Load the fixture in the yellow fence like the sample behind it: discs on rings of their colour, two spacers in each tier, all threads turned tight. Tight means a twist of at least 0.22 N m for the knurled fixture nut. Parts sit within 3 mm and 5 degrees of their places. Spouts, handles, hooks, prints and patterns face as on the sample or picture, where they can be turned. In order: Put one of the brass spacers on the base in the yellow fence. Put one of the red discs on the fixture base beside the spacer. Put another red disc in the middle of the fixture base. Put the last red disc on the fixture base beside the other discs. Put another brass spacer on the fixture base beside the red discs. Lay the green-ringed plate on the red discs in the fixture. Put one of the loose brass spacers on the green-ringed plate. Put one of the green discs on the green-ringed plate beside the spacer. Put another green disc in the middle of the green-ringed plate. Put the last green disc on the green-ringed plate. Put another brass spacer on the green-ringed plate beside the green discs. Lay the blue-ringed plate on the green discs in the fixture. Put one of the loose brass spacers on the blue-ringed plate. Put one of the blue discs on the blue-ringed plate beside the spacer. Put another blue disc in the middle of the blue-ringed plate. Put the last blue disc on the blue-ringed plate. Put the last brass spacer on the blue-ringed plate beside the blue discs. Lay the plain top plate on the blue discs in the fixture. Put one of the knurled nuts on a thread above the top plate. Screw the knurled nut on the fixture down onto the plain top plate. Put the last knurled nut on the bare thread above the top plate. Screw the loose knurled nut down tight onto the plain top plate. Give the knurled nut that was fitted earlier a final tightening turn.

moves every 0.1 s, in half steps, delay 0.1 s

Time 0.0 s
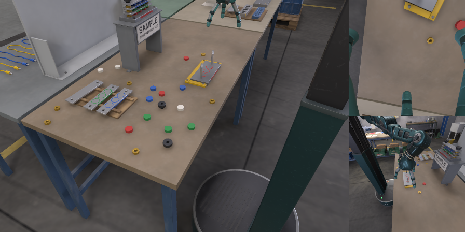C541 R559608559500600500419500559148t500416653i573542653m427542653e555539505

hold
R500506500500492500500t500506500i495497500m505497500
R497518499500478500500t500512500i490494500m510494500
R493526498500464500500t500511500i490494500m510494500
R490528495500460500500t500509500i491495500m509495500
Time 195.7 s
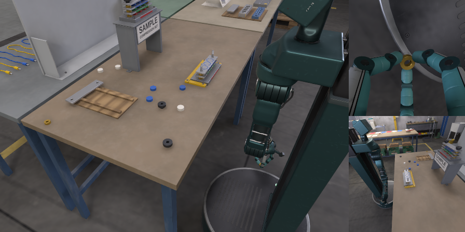C541 R622786476491597476402487486020t500484653i516509652m483510652e585700433

R500462500e500460500
R500454500e499456498
R500448500e499456496
R500446500e498458494
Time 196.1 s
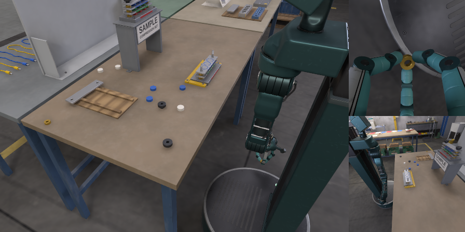C541 R622778476491597476402487486020t500484653i516509652m483510652e585692433

R500452500e499458496
R500456500e499458498
R500458500e500458500
R500460500e500458500
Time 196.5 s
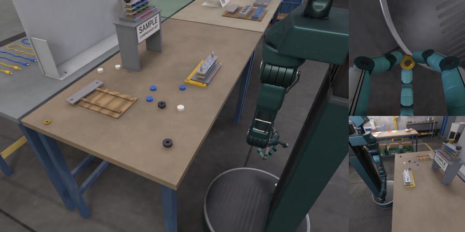C541 R622767476491597476402487486020t500484653i516509652m483510652e585683433

R500460500e500458500
R500460500e500458500
R500458500e500458500
R500458500e500458500
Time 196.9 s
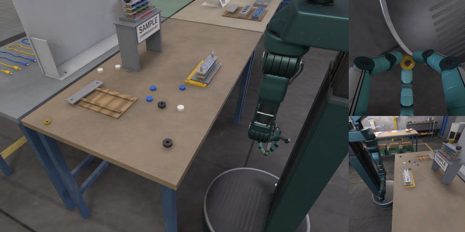C541 R622759476491597476402487486020t500484653i516509652m483510652e585675433

R500458500e500458500
R500460500e500458500
R500460500e500458500
R500460500e500458500
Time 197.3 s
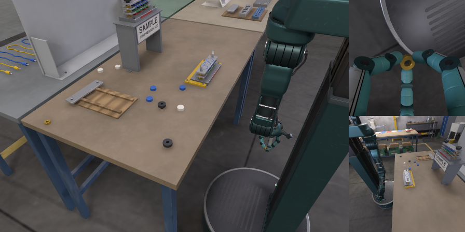C541 R622750476491597476402487486020t500484653i516509652m483510652e585666433

R500458500e500458500
R500454500e500458500
R500454500e500458500
R500458500e500458500
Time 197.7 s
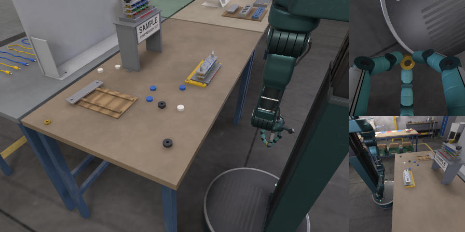C541 R622742476491597476402487486020t500484653i516509652m483510652e585658433

R500460500e500458500
R500458500e500458500
R500458500e500456500
R500458500i494498498m506497497e500456500
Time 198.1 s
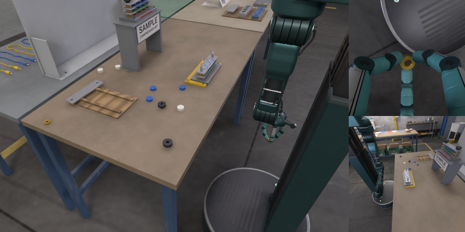C541 R622733476491597476402487486020t500484653i516509652m483510652e585649433

R500460500e501456502
R500456500e500456500
R500454500e499456498
R500456500e500456500
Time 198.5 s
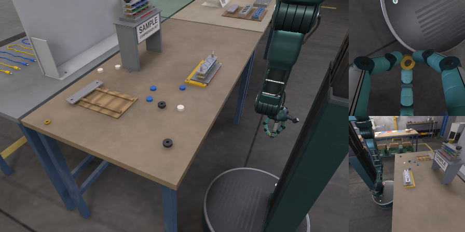C541 R622724476491597476402487486020t500483653i516509653m483510652e585640433

R500456500e500456500
R500456500e500456500
R500456500e500456500
R500458500e500456500
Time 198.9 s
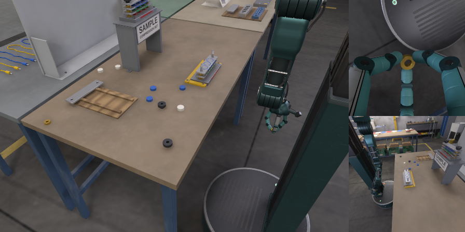C541 R623715476491597476402487486020t500483653i516509653m483510652e585631433

R500458500e500456500
R500456500e500456500
R500454500e499456498
R500456500e500456500
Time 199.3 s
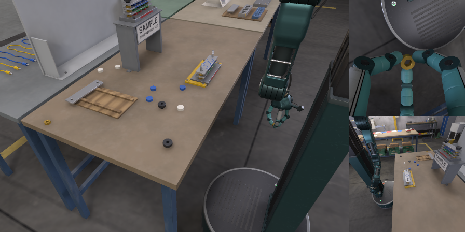C541 R622706476491597476402487486020t500483653i516509653m483510652e585622433

R500458500e500456500
R500458500e500456500
R500456500e500456500
R500460500e501456502
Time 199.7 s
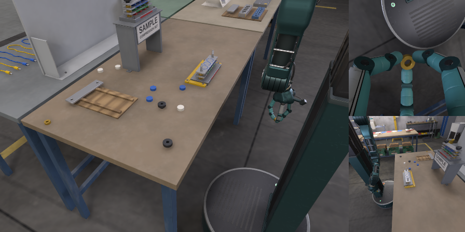C541 R622697476491597476402487486020t500483653i516509653m483510652e585613433

R500466500e501456504
R500474500e501462504
R500480500e501474502
R500486500e500486500
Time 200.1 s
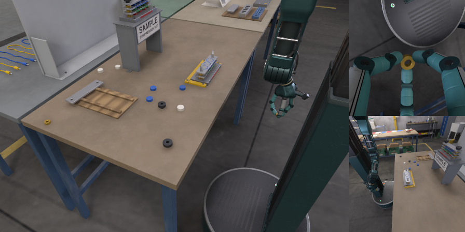C541 R622690476491597476402487486020t500483653i516509653m483510652e585604434

hold
Ri493497497m505498498
hold
hold
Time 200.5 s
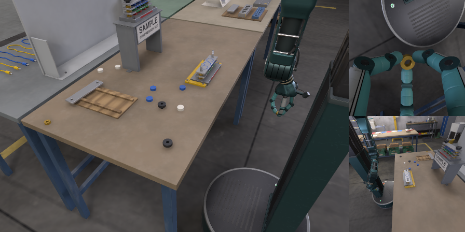C541 R622688476491597476402487486020t500483653i516509653m483510652e585602434

R500478504500494500500
R501454508501488502500
R502426516501480502500
R502406523500476500500
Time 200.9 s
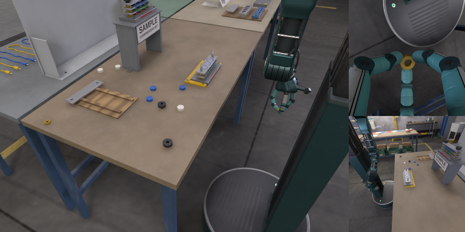C541 R623682477492597476403487481020t500483653i516509653m483510652e585603432

R498394529500470500500
R494392530500468500500
R487394535498466501500
R479396540498466501500
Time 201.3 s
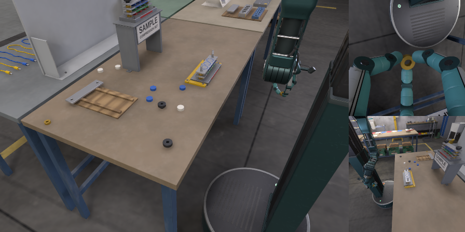C541 R622661483498597475409488461020t500483653i516509653m483510652e583603429

R466402547498466501500
R457408552500466500500
R444420557501466502500
R434430559501468502500
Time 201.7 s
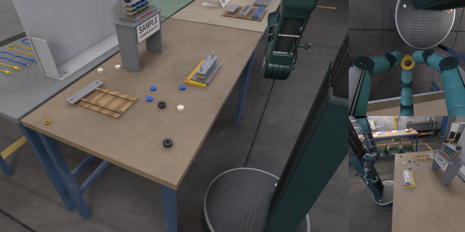C541 R615641493504597475421488440020t500483653i516509653m483510652e584602434

R424444560498470501500
R416456561498472501500
R410466563501476502500
R408474562501478502500
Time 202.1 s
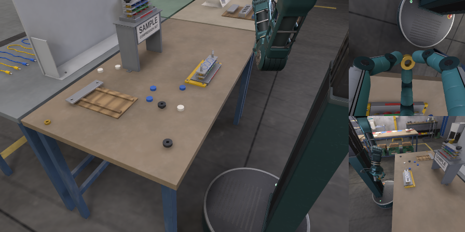C541 R599630506510597476436487424020t500483653i516509653m483510652e582600445

R405480559501480502500
R405486559500482500500i493497497m506498498
R404490557500482500500i493497497m506498498
R402492558501484502500i493497497m506498498
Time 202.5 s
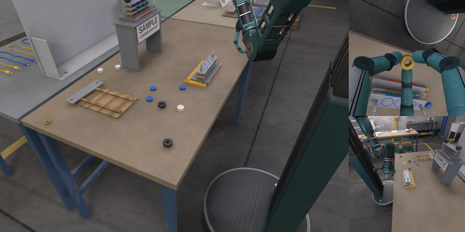C541 R580627518513596477447487416020t500484653i516509653m483510652e575596456

R402494558501486502500i493498497m506498498
R401496556501486502500t500503499
R404498553501486502500i498499500
R410498551501488502500t500501502i500500503m500500503
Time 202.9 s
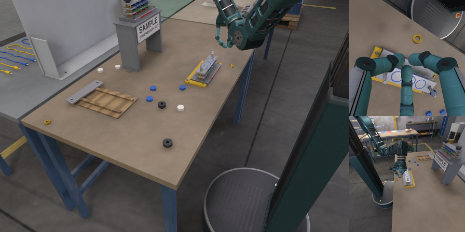C541 R559626530515596478457487411009t500488651i510506650m488507650e566590466

R427498540503492501500t500501502
R450498527503494501500t500502501i499499502m501499502
R475500514t500505500i496498500m504497500
Rt500505500i495497500m505497500
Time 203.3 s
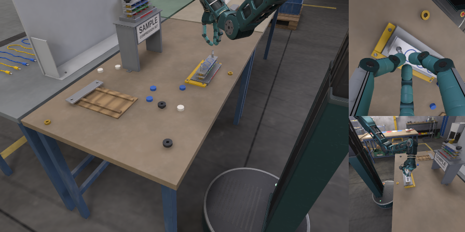C541 R546625537516597480462487408007t500490652i510506653m488507653e557583474

Rt500505500i495497500m505497500
R500498500500500500500m505497500
R500500500t500504499i495497498m504498498
Rt500506497i493496496m506496496
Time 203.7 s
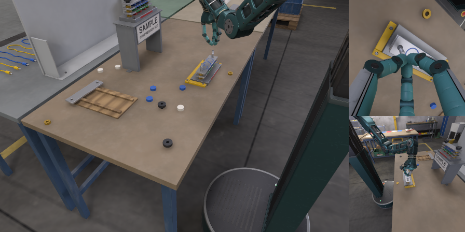C541 R546625537516597480462487408000t500493654i507504654m492505654e557582474

R500500500
Rt500506497i493496496
R510498492509500507500
R521498482521502518500
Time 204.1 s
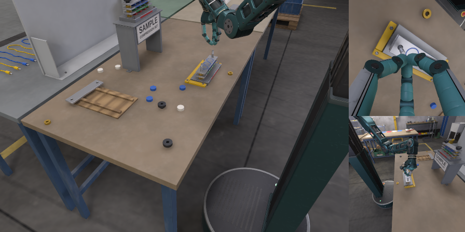C541 R546625538516597480462487408000t500493653i507504654m493504653e557582474

R524498478527504522500t500502498i497498497m503498498
R515496484527504522500t500492499i505503498m495503499
R522510479520502514500t500485499i513508499m488507499
R544530462508502505500t500485500i514508500m487508500
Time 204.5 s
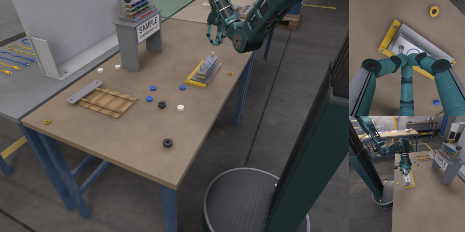C541 R549625534501600499462499408004t500490652i508505652m491505652e564591464

R558548449t500489500
R563556445500502500500
R560562448
R552566455500502500500
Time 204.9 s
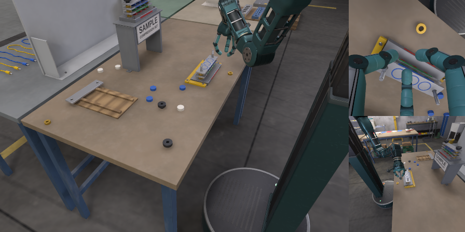C541 R561635524500600501460501408032t500476652i521512653m479512652e572598450

R536560470
R519550482
R508532493
hold
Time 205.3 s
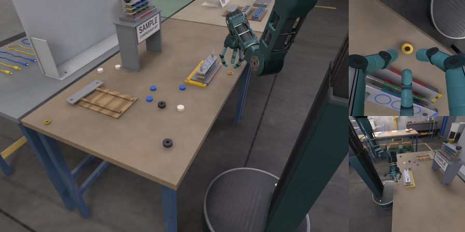C541 R567646519500600501460500408033t500476652i521512653m479512653e576601440

hold
hold
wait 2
R499498503
hold
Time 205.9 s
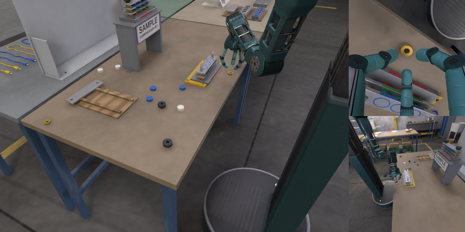C541 R567647518500600501460501408033t500476652i521512653m479512653e576601439

hold
R499512498
R499526498
R501538497
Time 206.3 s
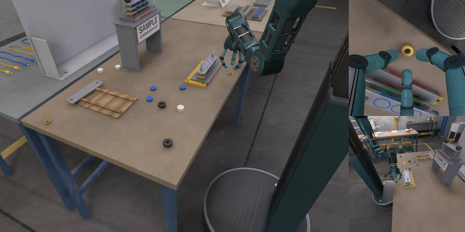C541 R567648519500600501460501408033t500476652i521512653m479512653e576601439

R502540499t500502500i497498500m503499500
R500536500t500505500i495497500m504497500
R500526500
Rt500505500i495497500m505497500
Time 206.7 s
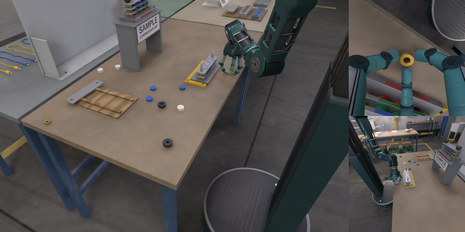C541 R567656519500600500460500408026t500479652i518511653m481511653e577602438

Rt500505500i495497500m505497500
Rt500505500i495497500m505497500
Rt500502499i497498498m503498498
R498502501t500504497i493496495m507496495
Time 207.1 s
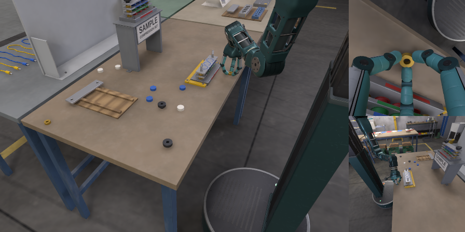C541 R567656518500600501460501408020t500482653i516509654m484509654e577602438

R498490501t500505497i492496495m508496495
R498472501
R495452504500502500500
R489440511i494496497
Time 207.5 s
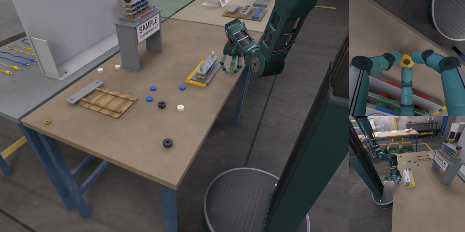C541 R567653519500600501460501409019t500482652i515509652m485509652e577602438

R479432518
R469432526
R459434534497502499500
R454438538498504501500
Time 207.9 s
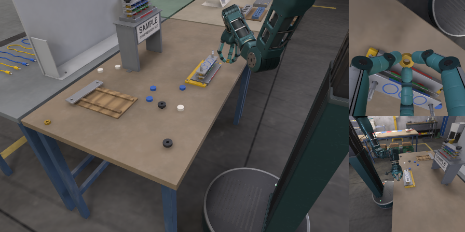C541 R562639523500600501459501409019t500482652i515509652m485509652e574600444

R453444541500504500500
R451450542
R453458541500502500500
R456468538
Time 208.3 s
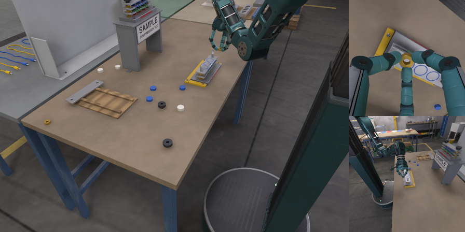C541 R552628531500600500457500410019t500482652i515509652m485509652e568595456

R466484528500502500500
R475496520500502500500
R489502511
hold
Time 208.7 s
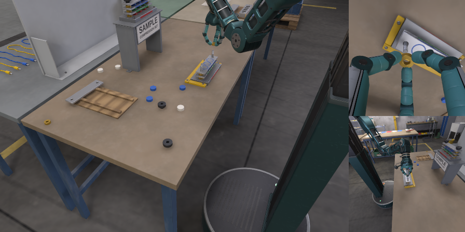C541 R546625537501600500455500410019t500482652i515509652m485509652e563591464

hold
hold
hold
R500516500
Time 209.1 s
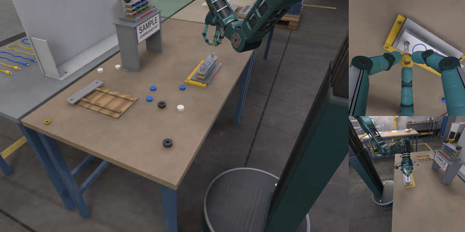C541 R546625537500600500455500410019t500482652i515509652m485509652e563590464

R500532500m506496497
R499536498
R499528498
R500522500
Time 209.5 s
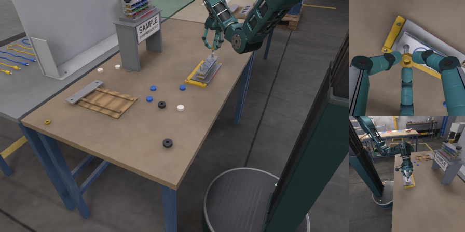C541 R546631537500600500455500410019t500482652i515509652m485509652e563591463

R500522500
R500530500
R500540500t500504498i496497498m505497498
R500538500t500501499i498499499m502499499
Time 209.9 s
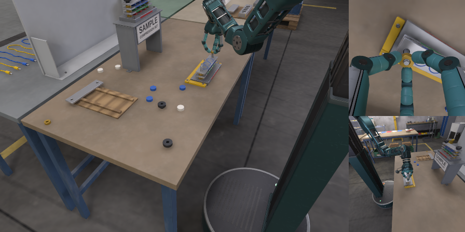C541 R546637537500600500455500410019t500482652i515509652m485509652e564592462

R500530500t500499500i501500500m499500500
Rt500499500i501501500m499501500
R500504500t500498500i502501500m498501500
Rt500497500i502501500m498501500
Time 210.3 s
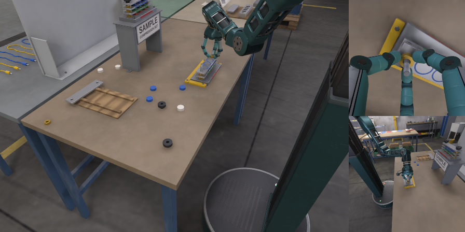C541 R546642537500600500455500410022t500481652i517510652m483510652e564592461

Rt500496500i503502500m497502500
Ri503502500m497502500
R499496498t500498500
R499480498i502501500
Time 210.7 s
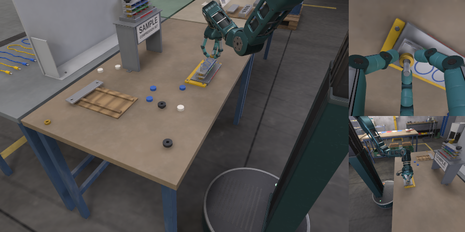C541 R546642537500600500455500410029t500477652i520511652m480512652e564592461

R499460498
R497444499
R492444490500502500500t500497500i503501500m497501500
R475460467500504500500
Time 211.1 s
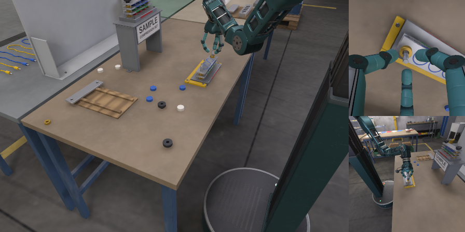C541 R546633536500600500455500411032t500476652i521512652m479512652e564592462

R455476442500506500500
R437490423500508500500
R430494415500510500500
R428498409498510501500
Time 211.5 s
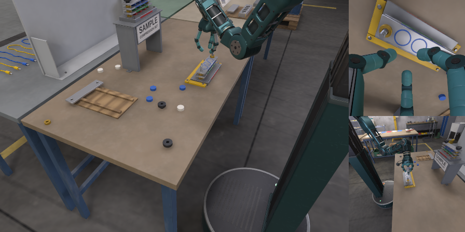C541 R536629524500600501451501413037t500473652i523513652m477513652e561594457

R428500409498510501500
R429504411498510501500
R429506411498510501500
R429510411497510499500
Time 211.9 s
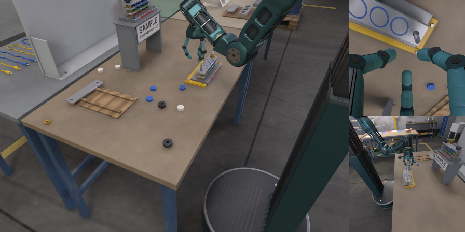C541 R521629506500600501445501417037t500473652i523513652m477513653e556595448

R430514415497508499500
R443520432498506501500
R461528453500506500500
R480548475
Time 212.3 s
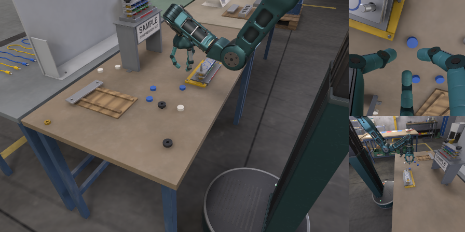C541 R508632490500600500440501420037t500473652i523513652m477513653e551595443

R495566491
R500568500
R501554502499500503500
R500530500
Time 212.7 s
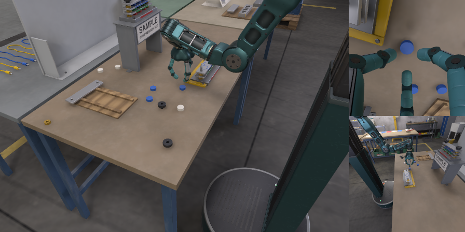C541 R506645488501600500439501421037t500473652i523513652m477513653e551596440

hold
hold
hold
R501520502
R501540502t500502500i498499500m503499500
